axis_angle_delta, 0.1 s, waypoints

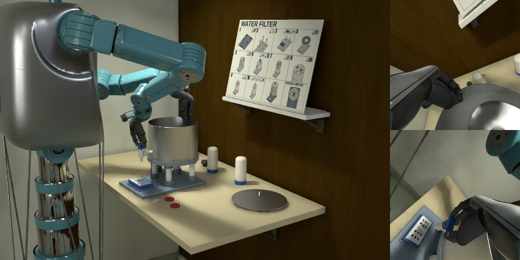R 328 10 181, 23 -2 -97, 10 100 0, 29, tips 15 26 124, 25 76 126, 6 63 124. L 551 59 235, 0 0 -100, -90 -44 0, 0, tips 16 -39 123, 23 -51 124, 8 -50 124. Base. Camera -395 -1468 618, 53 82 -23, 84 -54 1

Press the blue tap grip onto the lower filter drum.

right position: 0.0 0.0 -0.4; rotation: -0.84 0.54 0.09 0.2; gripper: 1.3; thumb: 0.5 2.7 -0.9; index: -0.4 -2.7 -0.8; middle: 0.1 0.1 0.1
left position: 0.1 0.0 -0.1; rotation: -0.43 0.79 0.44 0.1; thumb: 0.3 -2.3 -1.0; index: -0.2 0.9 -0.4; middle: -0.4 1.1 -0.6
base: 0.0 0.0 0.0
